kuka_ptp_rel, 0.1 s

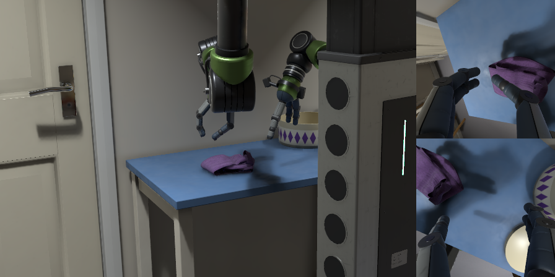R joints 0 -12 117 39 -107 68, 403 -152 108, 25 3 -97, 45 -89 9, 126, tips 0 -75 146, 12 74 146, -12 74 147. L joints -26 7 98 18 -102 90, 483 44 106, 24 30 -92, -44 -81 -38, 20, tips 0 19 146, 12 -18 147, -12 -18 147. Torso joints 692. Camera -1026 970 528, 83 -51 -24, -53 -85 -3

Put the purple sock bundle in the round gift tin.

R: PTP_REL {A1 -3.49, A2 1.69, A3 -2.11, A4 -0.50, A5 0.47, A6 -0.57}
L: PTP_REL {A1 4.04, A2 1.66, A3 -1.72, A4 2.67, A5 -1.22, A6 -3.38}
L: GRIP(20.0)
